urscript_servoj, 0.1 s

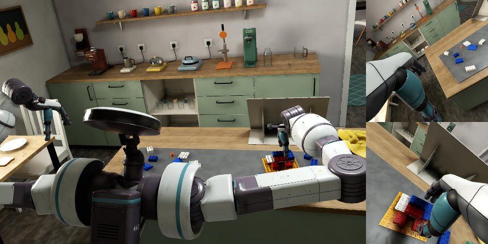R joints 140 79 -106 104 -99 55 -160, 738 -483 110, 1 -1 -100, 99 15 1, 73, tips 21 11 153, 34 104 155, 9 105 154. L joints 118 107 -33 131 110 -96 30, 362 459 395, 0 0 -100, -100 1 0, 119, tips 21 14 152, 30 -130 154, 6 -130 154. Torso joints 374. Base. Camera -707 -503 962, 85 31 -42, 28 -95 -13
servoj([2.4351, 1.3738, -1.8555, 1.8190, -1.7289, 0.9526, -2.7906]) # right
rq_move(99) # right
set_thumb([0.021, 0.011, 0.153]) # right
set_index([0.034, 0.104, 0.155]) # right
set_middle([0.009, 0.105, 0.154]) # right
servoj([2.0641, 1.8652, -0.5784, 2.2833, 1.9218, -1.6706, 0.5292]) # left
rq_move(0) # left
set_thumb([0.021, 0.014, 0.152]) # left
set_index([0.030, -0.130, 0.154]) # left
set_middle([0.006, -0.130, 0.154]) # left
set_torso([0.374])
set_base([0.000, 0.000, 0.0000])

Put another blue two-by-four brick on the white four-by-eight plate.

servoj([2.4390, 1.4328, -1.8336, 1.9900, -1.8613, 1.0368, -2.5555]) # right
rq_move(96) # right
set_index([0.034, 0.105, 0.155]) # right
set_base([0.000, 0.000, 0.0001])
